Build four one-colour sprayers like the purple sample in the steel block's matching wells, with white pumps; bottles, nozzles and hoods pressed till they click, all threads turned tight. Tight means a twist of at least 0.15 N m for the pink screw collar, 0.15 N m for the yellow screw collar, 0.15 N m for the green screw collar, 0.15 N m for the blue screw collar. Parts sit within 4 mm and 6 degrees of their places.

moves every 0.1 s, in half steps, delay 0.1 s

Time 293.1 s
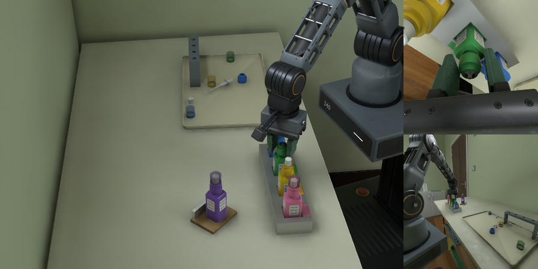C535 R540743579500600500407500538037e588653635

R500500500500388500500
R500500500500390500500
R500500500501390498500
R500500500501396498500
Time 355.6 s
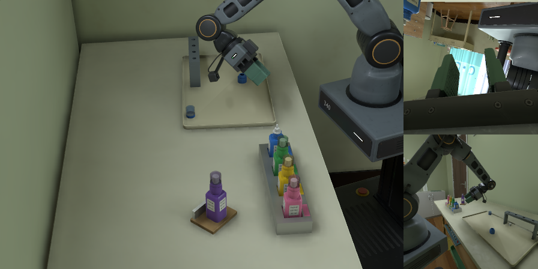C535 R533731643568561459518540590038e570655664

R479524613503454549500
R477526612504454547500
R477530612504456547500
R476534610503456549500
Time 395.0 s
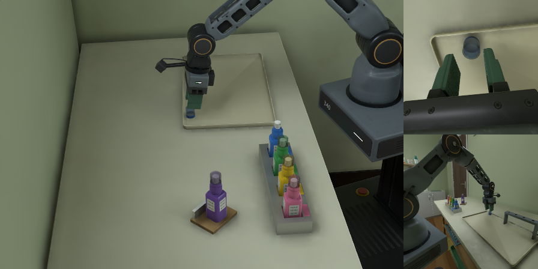C535 R485755652485599498488500599036e563661660

R491506504
R489512503
R491518502
R494524498
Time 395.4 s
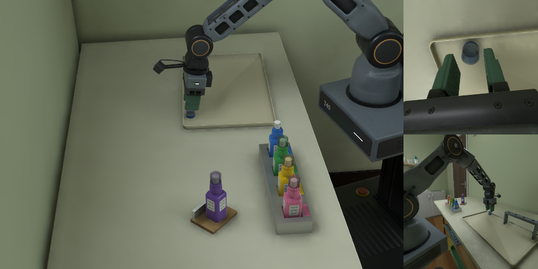C535 R483757653485599498489500599036e562662661

R496526499
R496522499
R496518499
R498510499
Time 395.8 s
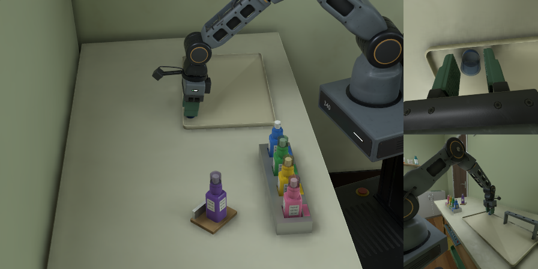C535 R482762652485599498489500599036e559665660

R500504500
hold
R500500500500500500464
hold
R500500500
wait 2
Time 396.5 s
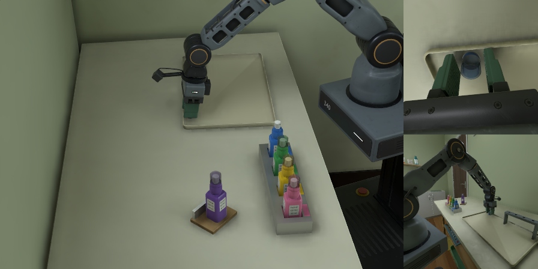C535 R482763652485599498489500599036e558665660

hold
hold
hold
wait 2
R504474499500498500500
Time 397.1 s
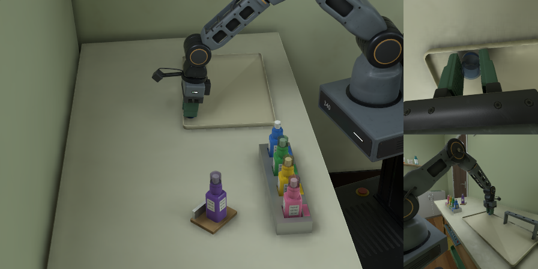C535 R482763652485599498489500599025e558665660

R509446496500494500500
R524422482500488500500
R539416465500482500500
R553420450500480500500
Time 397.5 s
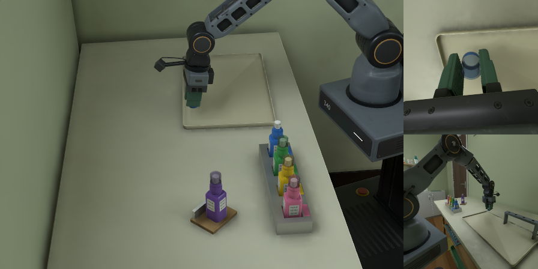C535 R485751650485599498483500598025e563660660

R564430441499478498500
R570442434499478498500
R573448431501478498500
R576456428501478498500
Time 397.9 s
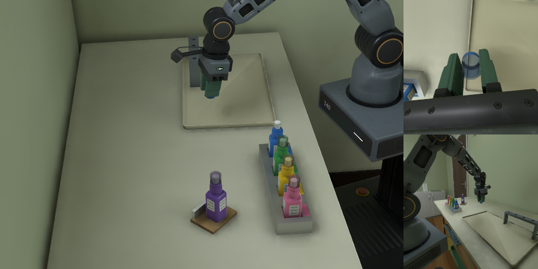C535 R499737637486599495467500595025e577651658

R579460426500478500500
R579466424500478500500
R580470422501478498500
R580476420499478498500
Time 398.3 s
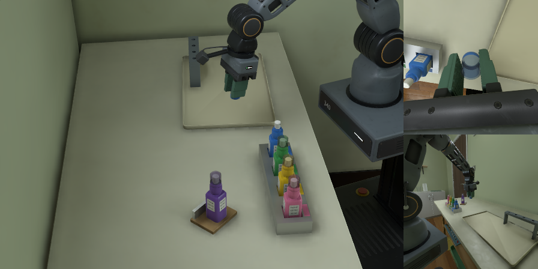C535 R515729621486599493453499588025e590645656

R580478420499478498500
R580484422501478498500
R575494425500480500500
R558510441498484499500
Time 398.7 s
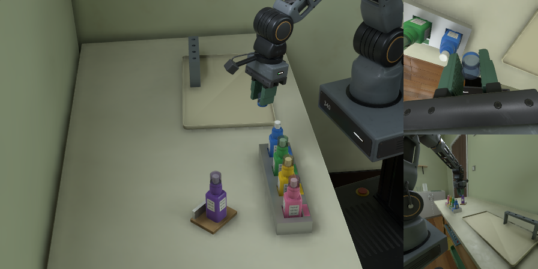C535 R531725604488599492439499580025e599643655

R536520460498488499500
R516518480
hold
R501502498
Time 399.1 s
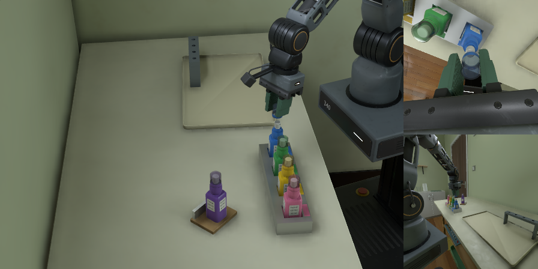C535 R538728597489599490434500575025e600643653

hold
hold
R500504500
R502510499
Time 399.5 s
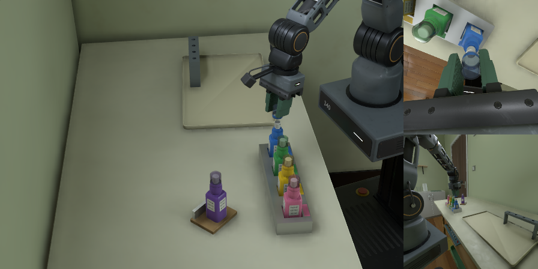C535 R538728597489599490434500575025e600643653

R502516499501500498500
R502518499
R500526500
R500532500
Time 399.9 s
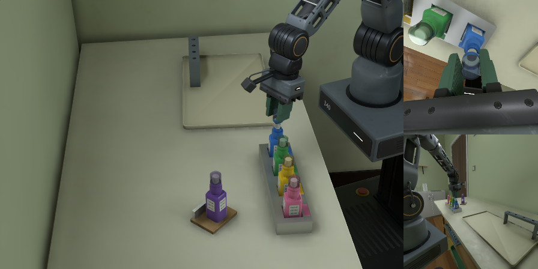C535 R538731597490599490434500575025e599643652

R500532500
R500524500
R500514500
hold
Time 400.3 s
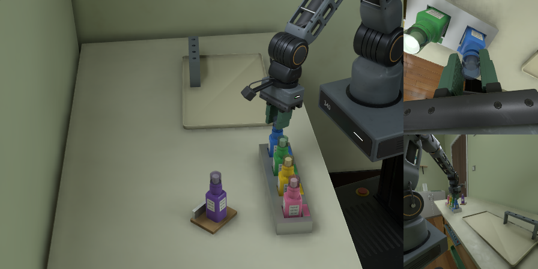C535 R538737597489599490434500575025e597644650

hold
hold
R500510500
R500520500
R500522500
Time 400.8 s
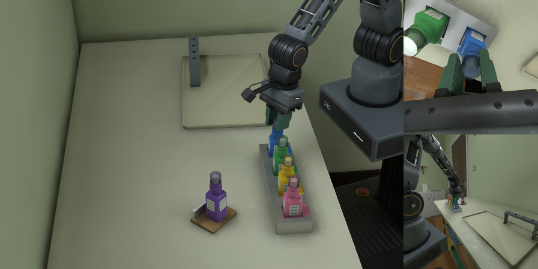C535 R538738597489599490434500575025e597645650

hold
hold
R501510498
R501500498
R500498500
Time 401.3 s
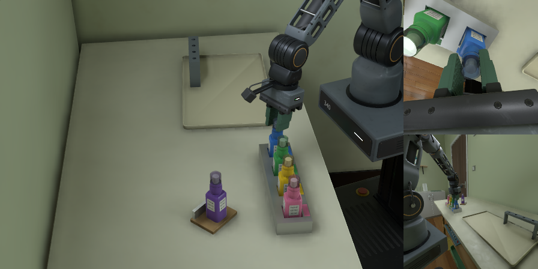C535 R538738597489599490434500575025e597645650

hold
hold
R501498498500500500512
hold
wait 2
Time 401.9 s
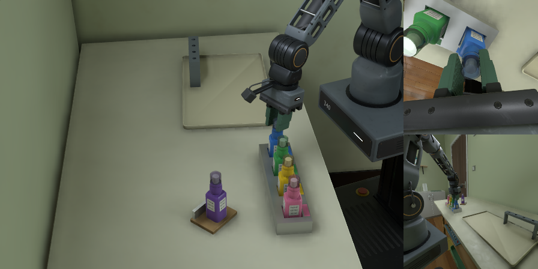C535 R538738597489599491434500575025e597645650

hold
hold
hold
hold
R501478502500500500540
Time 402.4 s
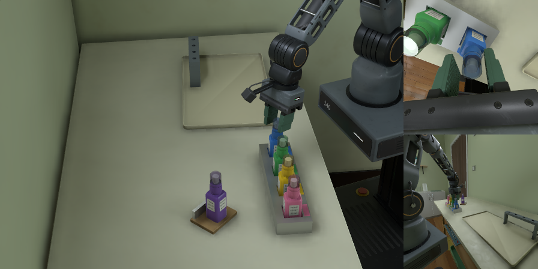C535 R538738597489599490434500575037e597644650

R505454505500500500540
R510428509500500500540
R513416514500500500540
R523412523
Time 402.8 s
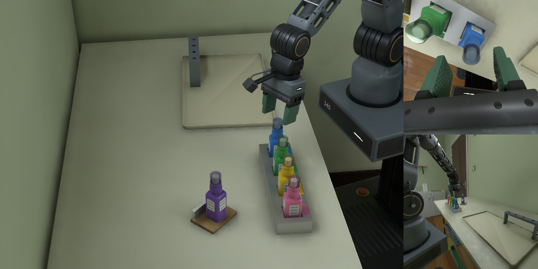C535 R539729598489599490434500575063e601643654

R529424529
R527458524
R517494515
R508508508
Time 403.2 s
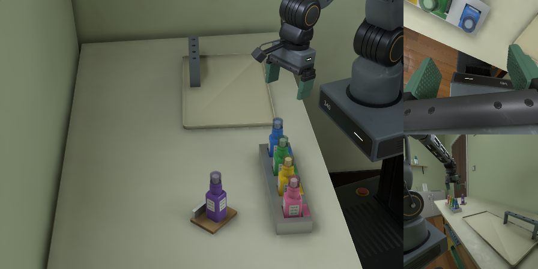C535 R544714603489599490434500575094e610641662

hold
hold
hold
B499500500
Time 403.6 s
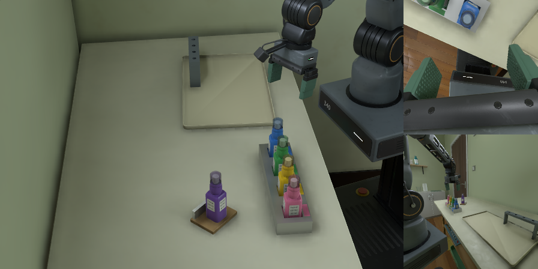C535 R545715604489599490434500575094e610641663

B490500500
B476500500
R504498501 B463500497
B460500495
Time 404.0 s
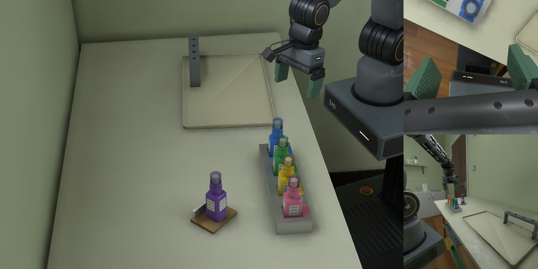C535 R552715605489599490433500575094e615641664

B467501495
B482500496
hold
hold
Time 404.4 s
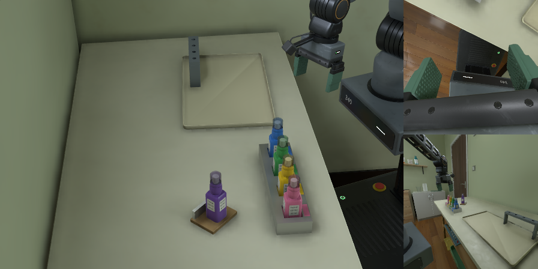C535 R562715611489599490434500575094e627641669

hold
hold
hold
hold
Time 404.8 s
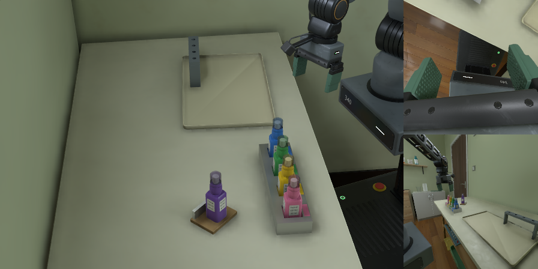C535 R562715610489599490434500575094e627641669

hold
hold
hold
hold
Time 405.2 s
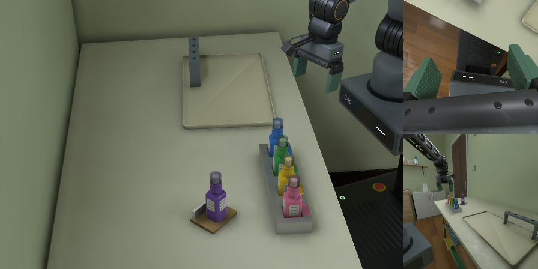C535 R562715610489599490434500575094e627641669

hold
hold
hold
hold
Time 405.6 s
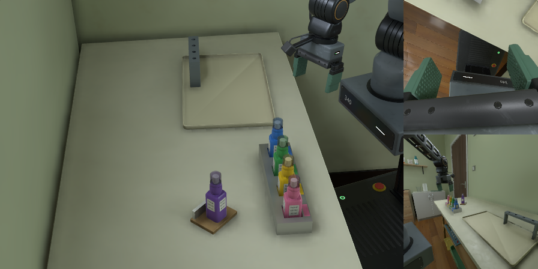C535 R562715610489599490434500575094e627641669

hold
hold
hold
hold
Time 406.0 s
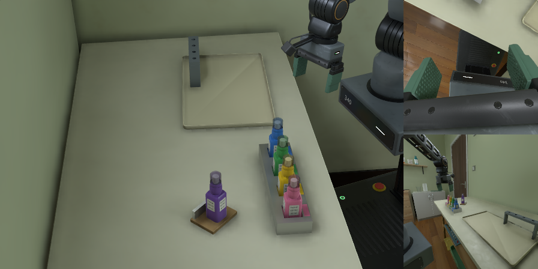C535 R562715610489599490434500575094e627641669

done
